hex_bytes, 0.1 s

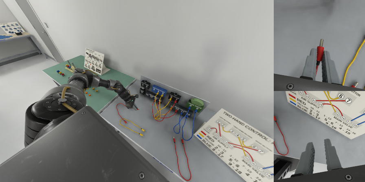R 589 467 42, 5 97 25, 98 -1 -18, 20. L -8 719 472, 49 86 -13, -25 0 -97, 11. Base. Head 39 46. Camera 810, 0 72 70, 100 0 0

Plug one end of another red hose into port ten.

800800800800800800D0C83779D815875803733FF3800800800800800
